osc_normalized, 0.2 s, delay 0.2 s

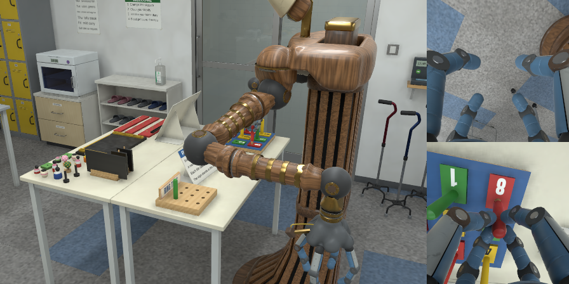R 428 -597 900, -1 1 -100, 57 82 0, 15, tips 0 -17 178, 19 0 179, 0 18 178, -16 0 178. L -225 737 996, 0 0 -100, 97 -23 0, 80, tips 0 49 179, 49 0 179, 0 -50 179, -50 0 179. Base. Camera -312 1719 1755, 37 -85 -37, -92 -40 1

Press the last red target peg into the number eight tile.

[0.002, 0.002, -0.060, 0.000, 0.000, 0.000, 1.00, 0.000, 0.000, 0.000, 0.000, 0.000, 0.000, 0.000, 0.000, 0.000, 0.000, 0.000, 0.000, 0.000, 0.000, 0.000, 0.000, 0.000, 0.000, 0.19, 0.000, 0.000, 0.000, 0.000, 0.000, 0.000, 0.000, 0.000, 0.000, 0.000, 0.000, 0.000, 0.000, 0.000, 0.000]
